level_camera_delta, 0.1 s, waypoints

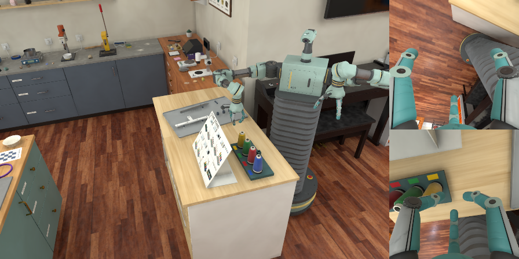R 220 1051 1581, 0 100 0, 45 0 89, 40, tips 0 -28 146, 24 14 146, -24 14 146. L 723 854 1363, 0 100 0, -90 0 43, 142, tips 0 82 147, 71 -41 147, -71 -41 147. Base. Camera 1232, -3 57 82, 100 5 0

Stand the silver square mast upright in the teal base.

R477507548500517500499t500500501i500500501m500500501 L501500499500500500500 B500500500
